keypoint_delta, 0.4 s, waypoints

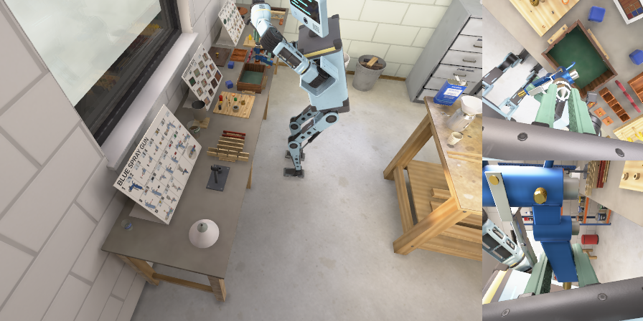R 192 1034 1653, -11 8 -99, -24 97 10, 28. L 105 884 1678, 0 100 1, -41 -1 91, 17. Base. Camera 2079, 0 79 61, 100 -1 0

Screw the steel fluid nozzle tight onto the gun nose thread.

R500499500494528503507474497 L513505506504500483491499514 B500500500
